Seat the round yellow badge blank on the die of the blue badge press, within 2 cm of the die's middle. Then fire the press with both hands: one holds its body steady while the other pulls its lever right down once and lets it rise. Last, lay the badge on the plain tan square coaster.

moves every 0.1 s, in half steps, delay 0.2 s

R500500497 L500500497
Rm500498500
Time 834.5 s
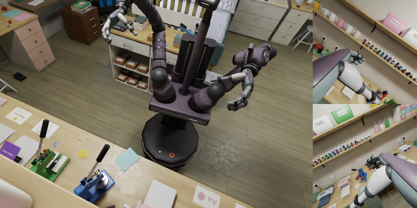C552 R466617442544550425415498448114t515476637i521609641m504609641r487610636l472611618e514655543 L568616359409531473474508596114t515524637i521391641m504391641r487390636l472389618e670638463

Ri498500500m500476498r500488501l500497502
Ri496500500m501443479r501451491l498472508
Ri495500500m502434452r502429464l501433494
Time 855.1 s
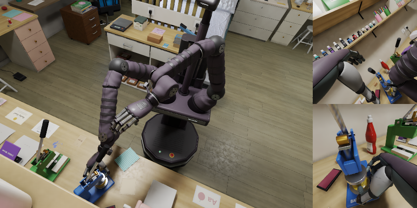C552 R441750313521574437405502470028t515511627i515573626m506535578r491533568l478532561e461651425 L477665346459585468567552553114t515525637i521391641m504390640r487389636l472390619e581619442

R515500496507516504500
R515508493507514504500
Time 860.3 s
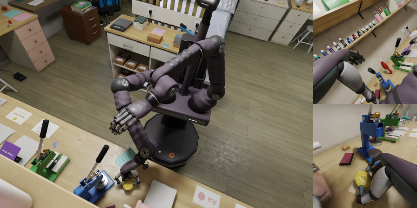C552 R481758307501578437400501499028t515512623i514573623m506537565r491536557l477535552e464669407 L477665346459585468567552553114t515525637i521391641m504390640r487389636l472390619e581619442

R501514504499502501500t500501500i500498500
R503502506t500499500i500501502l500499500
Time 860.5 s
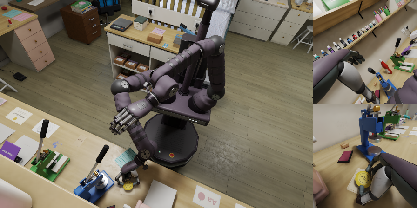C552 R480762307502578437400501499028t515512623i514573623m506537565r491536557l477535552e464672406 L477665346459585468567552553114t515525637i521391641m504390640r487389636l472390619e581619442

R503496506497502500500t500497501i500503505l500499500
Rt500496502i500504506
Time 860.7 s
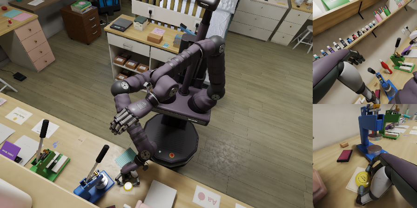C552 R480763307501578437400501499028t515512623i514573624m506537565r491536557l477535552e464672406 L477665346459585468567552553114t515525637i521391641m504390640r487389636l472390619e581619442

hold
Ri499503503
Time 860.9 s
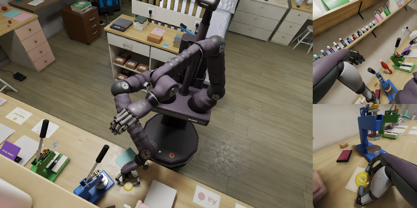C552 R481762308501577436400501500031t515509624i515575627m506537565r491536557l477534552e464672406 L477665346459585468567552553114t515525637i521391641m504390640r487389636l472390619e581619442

Ri499504503
hold
R500494500i499505502
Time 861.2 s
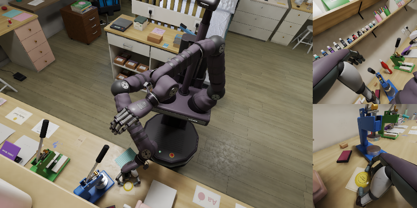C552 R481762308500577436400501500033t515508625i515575629m506537565r491536557l477534552e464672406 L477665346459585468567552553114t515525637i521391641m504390640r487389636l472390619e581619442

R500482500i499506502
R501476499i499506502e486504512
R503478500t500499501i500502500m500500501r500500501e470528513
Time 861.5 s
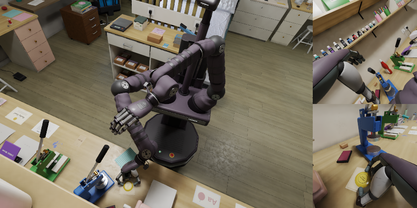C552 R481762308500577436400500500034t515508625i514577630m506537565r491536557l477534552e464671406 L477665346459585468567552553114t515525637i521391641m504390640r487389636l472390619e581619442

Rt500499503i501497497m500499507r500498506l501498505e458556515
Rt500499502i501496496m500497509r500496508e452574515
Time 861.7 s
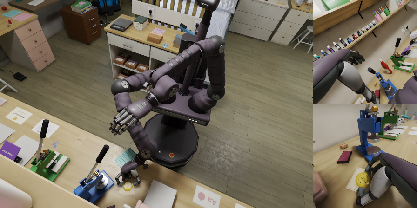C552 R481760308501577436400501500036t515508625i514581631m506537565r491536557l477534552e462672407 L477665346459586468567552553114t515525637i521391641m504390640r487389636l472390619e581620442

Rt500500501m500497509r500496508l500498506e454582516
Rm500500507r500499506l500499506e458588515
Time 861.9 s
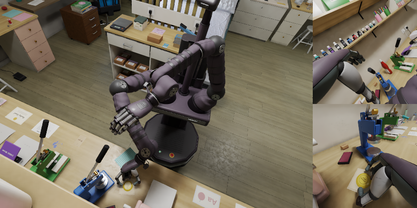C552 R481759308501577437400501500036t515507626i514579630m506537567r491536559l477534553e461674408 L477665346459585468567552553114t515525637i521391641m504390640r487389636l472390619e581619442

Rm500501505r500500504e463594515
Rr500500503l500500503e468600516
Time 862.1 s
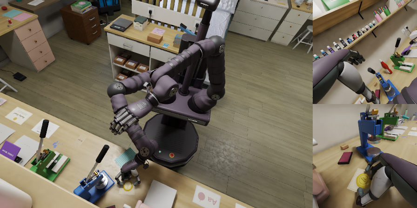C552 R481759308501577437400501500033t515507627i515577627m506534575r491532566l478532558e455684410 L477665346459585468567552553114t515525637i521391641m504390640r487389636l472390619e581620442

Ri500501502m500500502e475600515
R502478507t500494509i500509512
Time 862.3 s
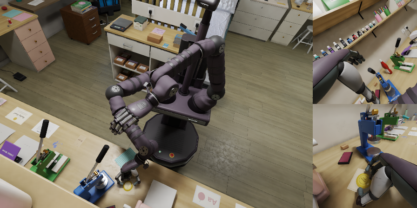C552 R481759308501577437400501500034t515507627i515577627m506535578r491532568l478532561e453688410 L477665346459585468567552553114t515525637i521391641m504390640r487389636l472390619e581619442

R503448517t500489512
R508420535t501490510i501507508
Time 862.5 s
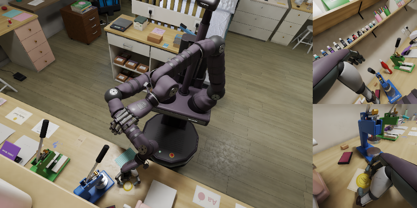C552 R481759308501578437400501500034t515507627i515577628m506535579r491532570l478532562e451696412 L477665346459585468567552553114t515525637i521391641m504390640r487389636l472390619e581619442

R514406555t502495504i500505503e481450531
R517404569t502498501e478448540
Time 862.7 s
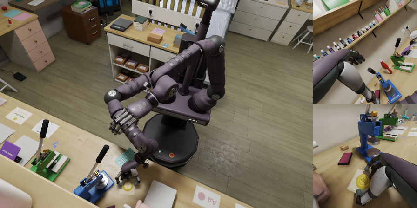C552 R481756308501577437400501500044t515501635i515585638m506535580r491532570l478532562e450698413 L477665346459585468567552553114t515525637i521391641m504390640r487389636l472390619e581619442

R518408573t501498500e477474539
R515424562t499498500e479502530
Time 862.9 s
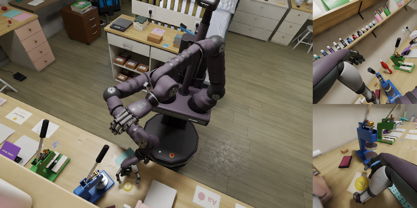C552 R482747314501577436400501500051t517496639i515589641m506535580r491532570l478532562e447692417 L477665346459585468567552553114t515525637i521391641m504390640r487389636l472390619e581619442

R512442548t498499500e485504521
R508466530e493492513
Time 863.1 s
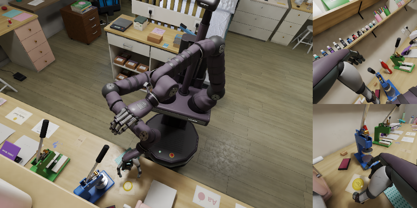C552 R483740319501577436400501500053t517495639i515590641m506535580r491532570l478532562e445691420 L477665346459586468567552553114t515525637i521391641m504390640r487389636l472390619e581620442

R504482515e497484509
Re500490503
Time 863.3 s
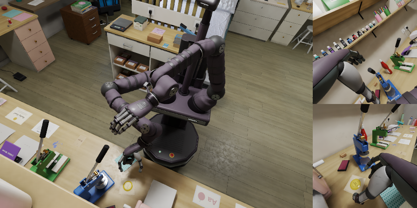C552 R484736323501577436400501500053t516494639i515590641m506535580r491532570l478532562e445692421 L477665346459585468567552553114t515525637i521391641m504390640r487389636l472390619e581619442

hold
hold
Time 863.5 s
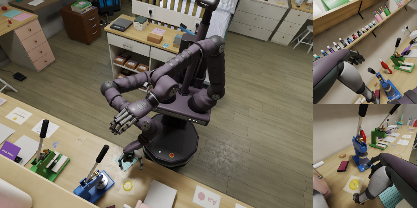C552 R484734324501577436400501500053t515494639i515590641m506535580r491532570l478532562e444690422 L477665346459586468567552553114t515525637i521391641m504390640r487389636l472390619e581619442

hold
hold
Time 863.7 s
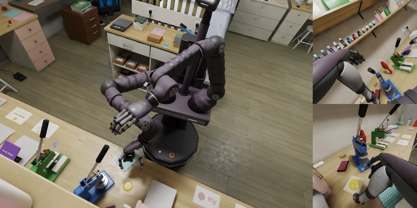C552 R484734324501577436400501500053t515494639i515590641m506535580r491532570l478532562e444690422 L477665346459586468567552553114t515525637i521391641m504390640r487389636l472390619e581620442

hold
hold
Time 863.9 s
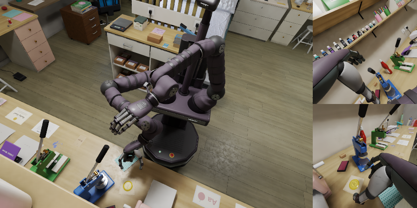C552 R484734324501577436400501500053t515494639i515590641m506535580r491532570l478532562e444690422 L477665346459585468567552553114t515525637i521391641m504390640r487389636l472390619e581620442

hold
hold
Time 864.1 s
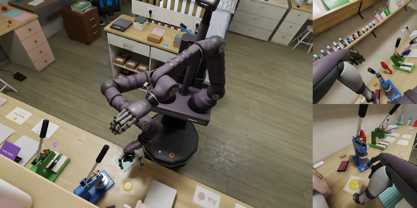C552 R484734324501577436400501500053t515494639i515590641m506535580r491532570l478532562e445690422 L477665346459585468567552553114t515525637i521391641m504390640r487389636l472390619e581620442

hold
hold
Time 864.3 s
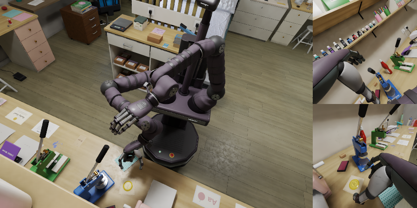C552 R484734324501577436400501500053t515494639i515590641m506535580r491532570l478532562e445690422 L477665346459585468567552553114t515525637i521391641m504390640r487389636l472390619e581620442

done
